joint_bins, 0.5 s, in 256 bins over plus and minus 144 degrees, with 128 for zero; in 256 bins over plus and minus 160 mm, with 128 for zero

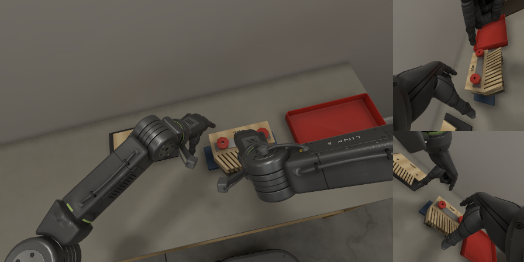R joints 137 13 -114 115 90 -66 100, 445 29 245, 0 0 -100, 100 0 0, 61, tips 13 -11 103, 13 89 104, 5 37 63, -9 34 56, -18 32 50. L joints 100 50 -92 106 94 -55 11, 528 113 198, -3 -6 -100, -68 73 -2, 61, tips 13 11 103, 13 -89 104, 5 -37 62, -9 -34 56, -18 -32 50. Torso joints 673. Base. Camera 253 107 814, 44 3 -90, -17 -98 -11

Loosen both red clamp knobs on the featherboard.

128 128 128 128 128 128 128 192 128 128 128 128 128 128 128 128 128 128 128 128 128 128 128 130 126 126 128 128 129 128 192 128 128 128 128 128 128 128 128 128 128 128 128 128 128 128 129 128 128 128
